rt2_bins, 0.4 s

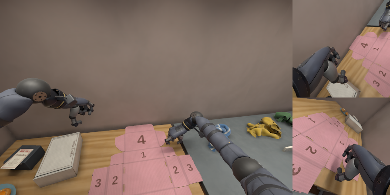R 581 -282 73, 1 10 -99, 4 99 10, 27, tips 16 18 107, 16 76 108, 7 44 74, -10 40 66, -21 39 60. L 585 161 346, 2 -3 -100, -87 49 -3, 27, tips 16 -18 107, 16 -75 107, 6 -44 74, -10 -40 66, -21 -39 60. Base. Head -12 30. Camera 139 -19 687, 85 -18 -50, -21 -98 0

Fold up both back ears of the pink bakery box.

0 128 128 118 128 130 128 187 128 126 128 128 130 129 128 128 129 128 128 129 128 128 129 130 114 71 126 125 71 186 128 129 128 128 126 129 128 128 129 128 128 129 128 128 129 128 128 128 128 128
